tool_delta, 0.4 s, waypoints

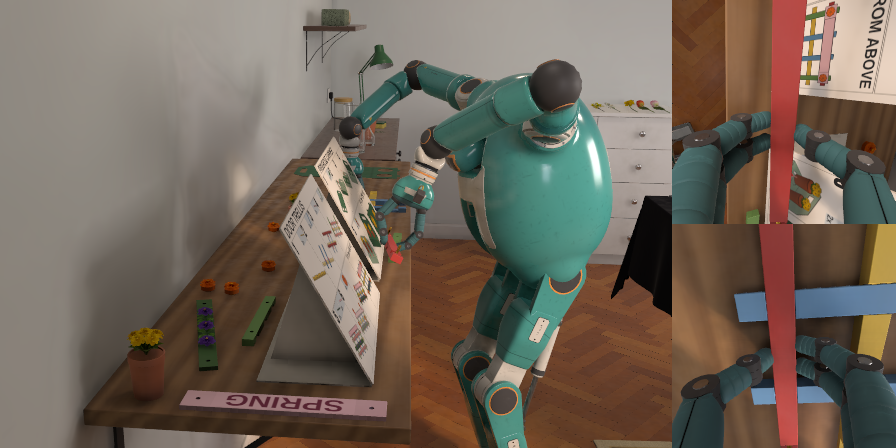R 42 565 2303, -2 100 0, 100 2 -9, 16, tips 0 -17 144, 12 16 146, -12 16 146. L 125 469 1551, -40 91 -13, -92 -39 6, 16, tips 0 16 144, 12 -17 146, -12 -17 146. Base. Camera 582, 0 27 96, 100 -1 0

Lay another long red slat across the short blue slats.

R500500499500500500512t500492501i500508500m500508500 L500500500500500500485t500482492i500517493m500517493 B500500500
